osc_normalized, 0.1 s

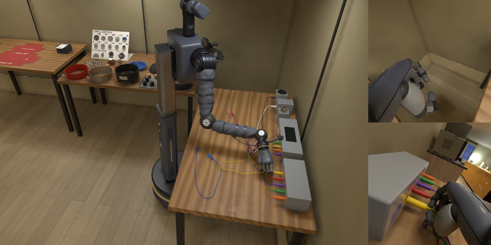R 261 -735 878, 8 -47 -88, -48 -79 38, 0, tips 17 35 106, 18 57 108, 7 43 74, -10 40 66, -21 39 59. L 441 350 1024, 14 -31 -94, -91 -42 0, 12, tips 17 -27 107, 17 -66 108, 6 -44 74, -10 -40 66, -21 -39 60. Base. Camera -518 -1590 2032, 25 76 -60, 95 -32 -1

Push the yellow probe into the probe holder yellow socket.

[0.000, 0.000, 0.000, 0.000, 0.000, 0.000, 0.99, 0.000, 0.018, 0.001, -0.001, -0.015, -0.006, 0.000, 0.000, 0.000, 0.000, 0.000, 0.000, 0.000, 0.000, 0.000, 0.000, 0.000, 0.000, 0.000, 0.000, 0.000, 0.74, 0.000, 0.000, 0.000, 0.000, 0.000, 0.000, 0.000, 0.000, 0.000, 0.000, 0.000, 0.000, 0.000, 0.000, 0.000, 0.000, 0.000, 0.000]
